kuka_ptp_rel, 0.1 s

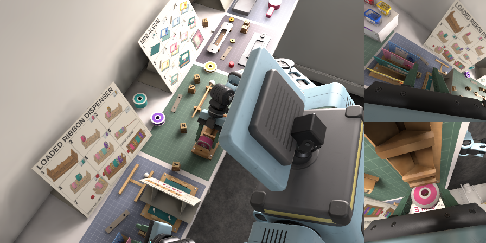R joints 78 55 -54 122 -92 66 150, 439 -140 51, 5 63 -77, -100 8 0, 63. L joints -10 96 57 136 -108 61 70, 489 331 231, 72 -15 -68, 9 -95 30, 36. Torso joints 343. Base. Camera 261 523 1235, 21 -51 -84, -93 -38 -1

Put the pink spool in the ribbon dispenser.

R: PTP_REL {A1 -0.11, A2 0.06, A3 -0.01, A4 -0.07, A5 0.00, A6 -0.08, A7 -0.13}
R: GRIP(83.9)
L: PTP_REL {A1 0.00, A2 0.06, A3 0.01, A4 0.01, A5 -0.01, A6 0.01, A7 0.06}
